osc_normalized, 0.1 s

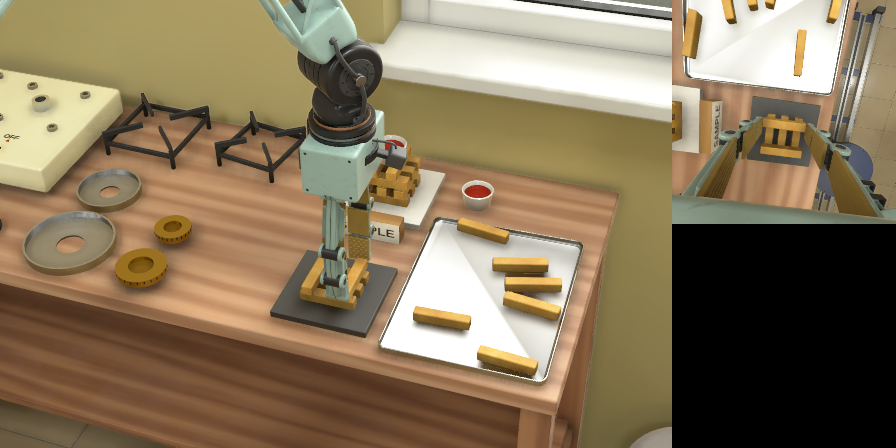R 496 558 65, 0 -1 -100, 0 -100 1, 83. Base. Camera 960 -603 1131, -30 73 -62, 94 35 -4

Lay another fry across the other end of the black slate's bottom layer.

[0.000, 0.000, 0.000, 0.000, 0.000, 0.000, -0.07, 0.000, 0.000, 0.000]
